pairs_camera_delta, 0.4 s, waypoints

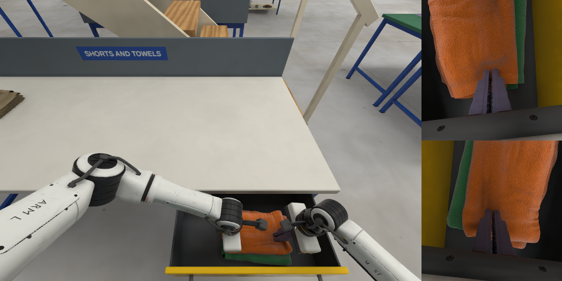R 241 348 615, -19 64 75, 0 -76 65, 4. L 76 347 616, 12 65 75, 0 76 -65, 4. Base. Head 0 49. Camera 1356, 0 -65 -76

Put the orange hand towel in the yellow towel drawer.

R: position x=+1 y=-18 z=+16 rotation rx=+7.1 ry=+0.2 rz=+0.4 grip=+3 | L: position x=+0 y=-17 z=+16 rotation rx=+7.3 ry=+0.0 rz=+0.1 grip=+3 | base forward=+0 left=+0 turn_left=+0.0
